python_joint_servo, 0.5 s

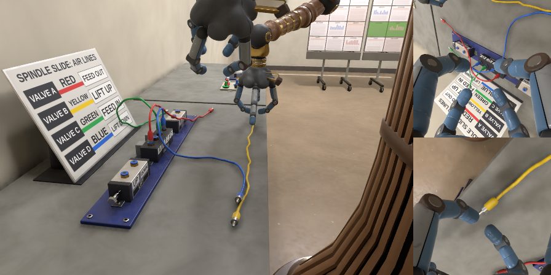R joints 90 61 -134 126 40 -78 56, 366 -318 42, 0 -1 -100, 100 -4 0, 20, tips 0 -20 162, 146 0 158, 0 20 163, -146 0 157. L joints 84 66 -109 143 68 -59 26, 459 129 309, 22 -60 -77, -77 37 -51, 60, tips 0 40 179, 40 0 179, 0 -40 179, -40 0 179. Torso joints 555. Base. Camera 359 855 414, 15 -91 -38, -99 -16 0
right.servo_j([1.577, 1.071, -2.343, 2.203, 0.697, -1.363, 0.971])
right.gripper.move(0.020)
right.move_thumb(0.000, -0.020, 0.162)
right.move_index(0.146, 0.000, 0.158)
right.move_middle(0.000, 0.020, 0.163)
right.move_ring(-0.146, 0.000, 0.157)
left.servo_j([1.465, 1.154, -1.901, 2.488, 1.183, -1.028, 0.452])
left.gripper.move(0.060)
left.move_thumb(0.000, 0.040, 0.179)
left.move_index(0.040, 0.000, 0.179)
left.move_middle(0.000, -0.040, 0.179)
left.move_ring(-0.040, 0.000, 0.179)
torso.move(0.555)
base.move(0.000, 0.000, 0.000)

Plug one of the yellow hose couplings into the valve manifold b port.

right.servo_j([1.579, 1.070, -2.347, 2.198, 0.692, -1.356, 0.969])
left.servo_j([1.488, 1.156, -1.908, 2.490, 1.200, -1.016, 0.436])
left.move_index(0.041, 0.000, 0.179)
left.move_middle(0.000, -0.041, 0.179)
